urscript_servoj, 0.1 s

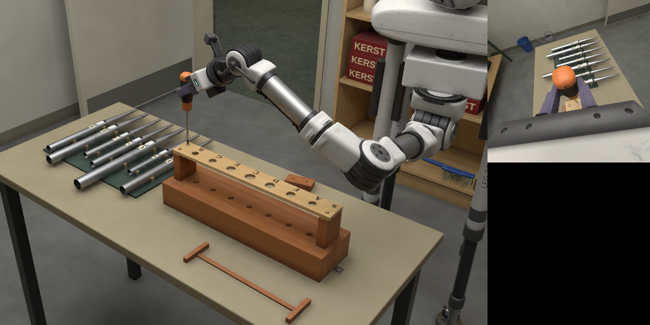R joints 8 95 60 89 81 65 5, 523 -572 320, -20 -79 -57, -97 26 -1, 33. Torso joints 521. Base. Camera 1710 153 933, -78 -37 -51, -44 90 1
servoj([0.1453, 1.6520, 1.0555, 1.5596, 1.4175, 1.1284, 0.0874])
rq_move(180)
set_torso([0.521])
set_base([0.000, 0.000, 0.0000])

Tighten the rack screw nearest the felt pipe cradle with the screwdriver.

servoj([0.1586, 1.6396, 1.0465, 1.5298, 1.3851, 1.1536, 0.1592])
rq_move(254)
set_base([0.000, 0.000, 0.0001])
